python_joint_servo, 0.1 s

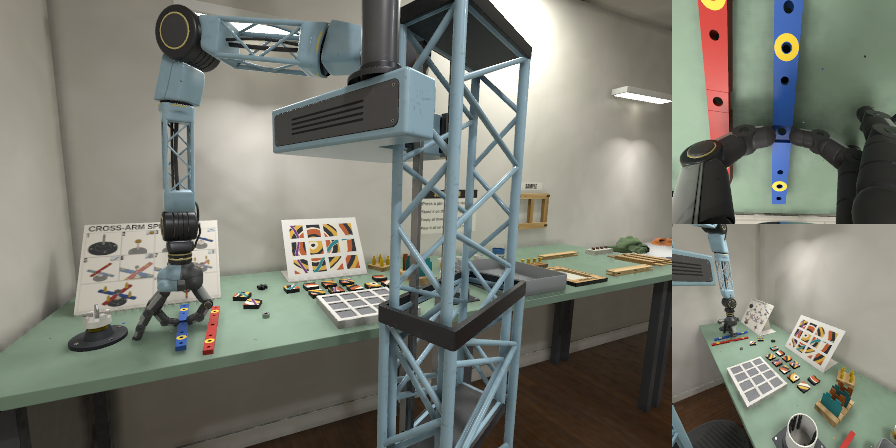R joints -33 73 -2 102 43 4 -81, 548 306 9, 1 3 -100, 33 94 3, 16, tips 0 -23 159, 30 102 173, 0 17 161, -30 102 173. Torso joints 864. Base. Camera -340 553 392, 72 -68 -12, -69 -73 0
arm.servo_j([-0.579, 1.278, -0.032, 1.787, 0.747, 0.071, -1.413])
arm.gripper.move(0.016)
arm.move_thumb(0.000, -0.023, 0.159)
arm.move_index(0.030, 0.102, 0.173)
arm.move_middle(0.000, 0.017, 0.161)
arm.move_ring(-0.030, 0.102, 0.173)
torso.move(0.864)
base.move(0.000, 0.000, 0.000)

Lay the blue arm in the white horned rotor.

arm.servo_j([-0.613, 1.234, -0.065, 1.814, 0.763, 0.103, -1.372])
arm.gripper.move(0.001)
arm.move_thumb(0.000, -0.009, 0.152)
arm.move_index(0.030, 0.096, 0.176)
arm.move_middle(0.000, -0.002, 0.150)
arm.move_ring(-0.030, 0.096, 0.176)
